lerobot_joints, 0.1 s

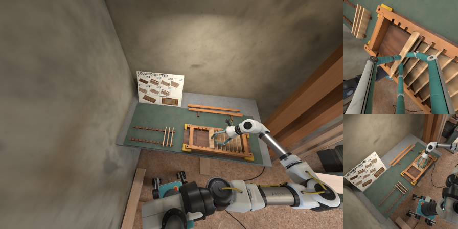R joints 77 108 -87 111 -58 66 -78, 361 -398 94, 17 49 -85, -29 -80 -52, 17, tips 0 -5 199, 17 10 199, -17 10 199. Torso joints 289. Base. Camera 115 -26 998, 50 -10 -86, -21 -98 -1
{"j1.pos": 77.3, "j2.pos": 108.2, "j3.pos": -87.5, "j4.pos": 111.1, "j5.pos": -58.4, "j6.pos": 65.6, "j7.pos": -78.4, "grip.pos": 10, "thumb_x.pos": 0.0, "thumb_y.pos": -4.9, "thumb_z.pos": 198.7, "index_x.pos": 17.5, "index_y.pos": 10.4, "index_z.pos": 199.4, "middle_x.pos": -17.4, "middle_y.pos": 10.2, "middle_z.pos": 199.4, "t1.pos": 289.5, "forward.pos": 0.0, "left.pos": 0.0, "turn_left.pos": 0.0}

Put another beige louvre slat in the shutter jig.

{"j1.pos": 77.0, "j2.pos": 108.3, "j3.pos": -88.1, "j4.pos": 112.2, "j5.pos": -59.0, "j6.pos": 63.4, "j7.pos": -77.7, "grip.pos": 1, "thumb_x.pos": 0.0, "thumb_y.pos": 5.9, "thumb_z.pos": 194.4, "index_x.pos": 16.7, "index_y.pos": 3.1, "index_z.pos": 198.1, "middle_x.pos": -15.5, "middle_y.pos": 2.1, "middle_z.pos": 197.9, "t1.pos": 289.5, "forward.pos": 0.1, "left.pos": 0.0, "turn_left.pos": 0.0}
